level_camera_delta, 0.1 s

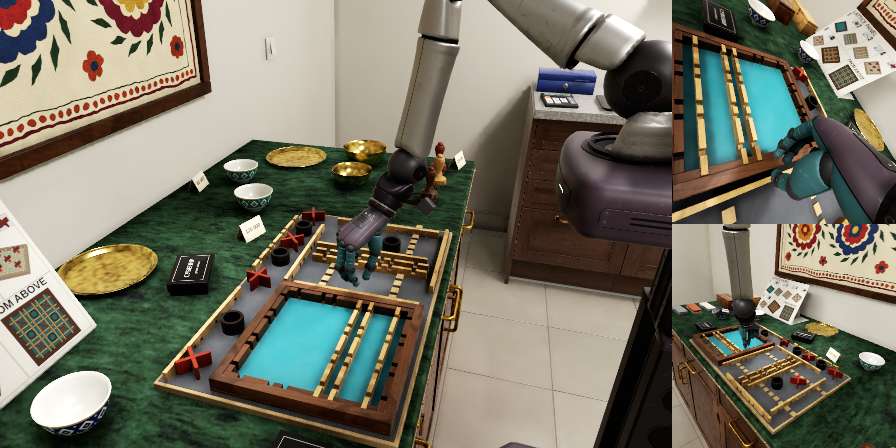R 45 558 859, 0 100 0, -87 0 -49, 14, tips 15 33 124, 24 62 126, 7 62 125, -10 40 66, -22 39 60. Base. Camera 643, 0 46 89, 100 1 0

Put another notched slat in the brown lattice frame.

R506501534500477501501t500500500i500500500m500500500r500500499l500500500 B500500500
